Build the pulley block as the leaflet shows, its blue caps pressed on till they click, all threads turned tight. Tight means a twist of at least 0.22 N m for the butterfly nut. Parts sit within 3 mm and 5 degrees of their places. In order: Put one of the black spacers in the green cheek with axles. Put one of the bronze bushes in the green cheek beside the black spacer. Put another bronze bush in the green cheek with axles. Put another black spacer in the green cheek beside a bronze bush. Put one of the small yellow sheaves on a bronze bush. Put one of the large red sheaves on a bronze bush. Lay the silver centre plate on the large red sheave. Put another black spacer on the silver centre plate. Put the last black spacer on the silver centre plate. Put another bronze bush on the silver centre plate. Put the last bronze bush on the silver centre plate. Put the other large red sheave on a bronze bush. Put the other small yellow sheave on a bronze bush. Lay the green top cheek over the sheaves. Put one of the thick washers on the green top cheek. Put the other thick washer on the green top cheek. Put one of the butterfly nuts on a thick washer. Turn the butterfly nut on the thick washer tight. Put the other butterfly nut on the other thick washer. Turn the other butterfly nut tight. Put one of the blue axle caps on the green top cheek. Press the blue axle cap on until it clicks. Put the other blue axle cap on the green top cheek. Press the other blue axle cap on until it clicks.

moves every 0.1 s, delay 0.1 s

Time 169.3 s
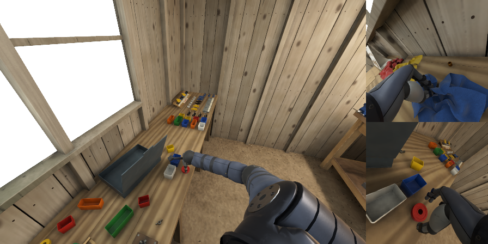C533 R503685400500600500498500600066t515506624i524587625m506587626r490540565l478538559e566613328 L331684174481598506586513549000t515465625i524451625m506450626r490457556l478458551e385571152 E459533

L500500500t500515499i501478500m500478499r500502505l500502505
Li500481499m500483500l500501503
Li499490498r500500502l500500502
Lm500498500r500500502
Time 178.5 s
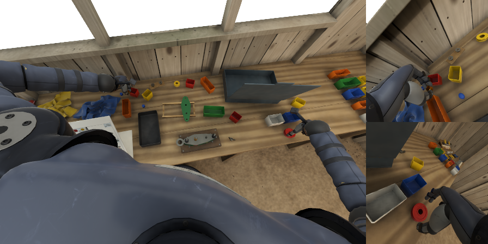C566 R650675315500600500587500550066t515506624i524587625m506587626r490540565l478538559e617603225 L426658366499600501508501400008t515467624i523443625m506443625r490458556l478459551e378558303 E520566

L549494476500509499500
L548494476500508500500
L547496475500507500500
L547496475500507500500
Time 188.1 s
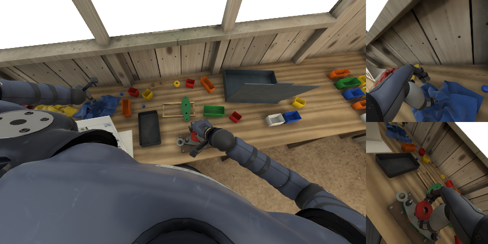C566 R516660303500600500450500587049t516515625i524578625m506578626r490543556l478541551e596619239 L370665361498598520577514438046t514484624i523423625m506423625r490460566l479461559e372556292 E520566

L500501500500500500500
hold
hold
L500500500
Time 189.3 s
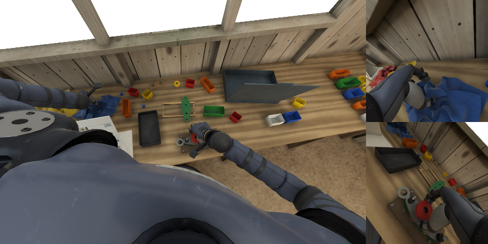C566 R516668304500600500450500587049t516515625i524578625m506578626r490543556l478541551e595620237 L368674361498598520577514438046t514484624i523423625m506423625r490460566l479461559e375562297 E520566

L499514500
L499508499
hold
hold
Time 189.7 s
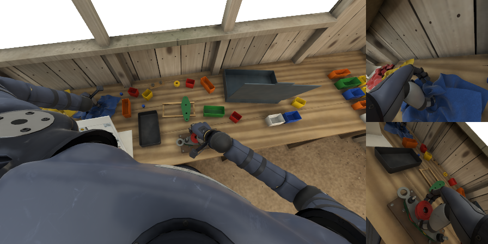C566 R516667304500600500450500587049t516515625i524578625m506578626r490543556l478541551e595620237 L368679361499598520577514438046t515484624i523423625m506423625r490460566l479461559e378565300 E520566

Lt501500500
Rt499515498
hold
R500500499
R500502499
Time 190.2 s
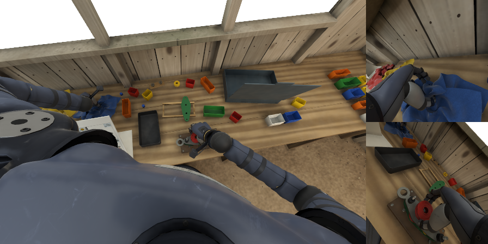C566 R516667304500600500450500587049t514515624i524578625m506578626r490543556l478541551e595620237 L368679361498598520577514438046t515484625i523423625m506423625r490460566l479461559e378565300 E520566

R500503499
R500503500
R500503500
R500504500
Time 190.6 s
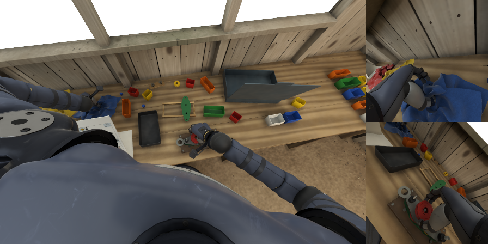C566 R516669304500600500450500587049t514515624i524578625m506578626r490543556l478541551e595620237 L368679361498598520577514438046t515484625i523423625m506423625r490460566l479461559e378565300 E520566

R500506500
R500506500t502515498
hold
R501505499
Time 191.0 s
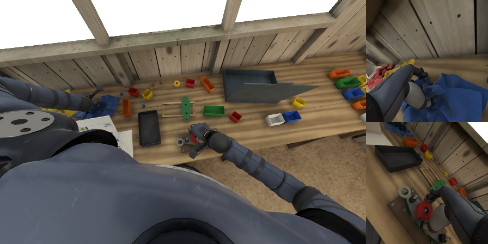C566 R516670304499600500450500587049t514514624i524578625m506578626r490543556l478541551e595620237 L368679361498598520577514438046t515484625i523423625m506423625r490460566l479461559e378565301 E520566

hold
hold
L500500500
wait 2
R501502499t501508499i499497500m500496499
R501499499t499500500i500500501m500499500
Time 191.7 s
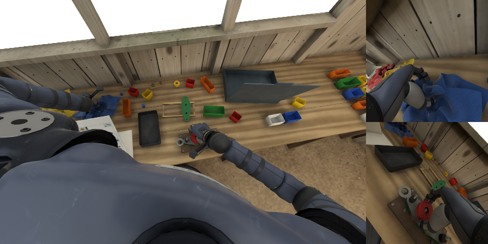C566 R516670304499600500450499587048t514514624i524577625m506578626r490543556l478541551e595620237 L368679361498598520577514438046t516484625i523423625m506423625r490460566l479461559e378565300 E520566

R500495499t500498500i500501500m500501500
R500490499t500497500i500502500m500503500e503497505 Lt499500500
R500487499t500497500i500503499m500503500e503496505
R500488499
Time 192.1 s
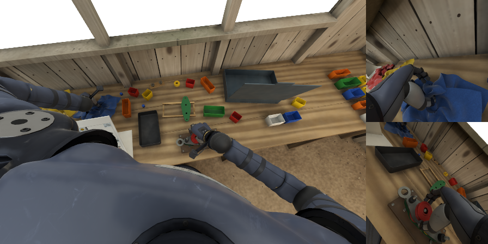C566 R516668304500600500450500587052t514512624i524579625m506580626r490543556l478541551e595620237 L368679361498598520577514438046t515484625i523423625m506423625r490460566l479461559e378565300 E520566

R500493499t500499500i500502500r500498504l500500503
Rt501501500r500499504l500499503
R500500500t501501500r500498507l501498506
Rm500500499
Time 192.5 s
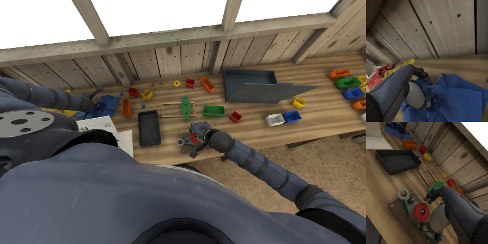C566 R516665303500600500450500587057t514510624i524582625m506582626r490541559l478541553e596619238 L368679361498598520577514438046t515484624i523423625m506423625r490460566l479461559e378565300 E520566

Rr500500504l500500503
Rr500500502l500500502
Rr500500502l500500502
hold
Rt500504500i500496500m500496500r500500502
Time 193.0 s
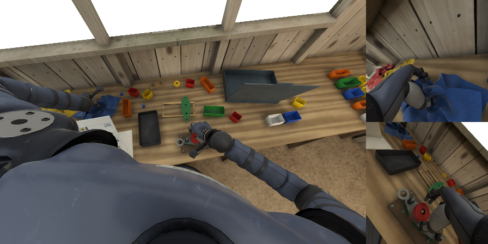C566 R516665303500600500450500587056t515511624i524582625m506582625r490541565l478539559e596619238 L368679361498598520577514438046t515484624i523423625m506423625r490460566l479461559e378565300 E520566

Rt500512500i500488500m500488500
R500500500500500499500t500512500i500488500
Rt500511500i500488500m500489500
Rt500510500i500490500m500490500
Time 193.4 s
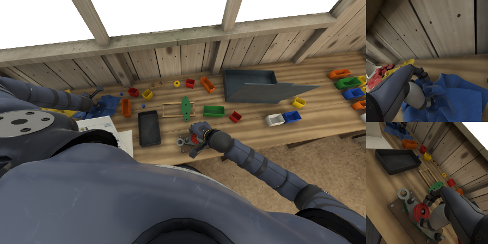C566 R516665303501600500450500587035t515521624i524571625m506571625r490541566l478539559e596619238 L368679361498598520577514438046t515484624i523423625m506423625r490460566l479461559e378565300 E520566

R500501500t500509500i500495500m500496500
Rt500504500i500496500m500495500
Rt500500499m500499500
Rt501509497i499493498m500494498r500500498l501500499
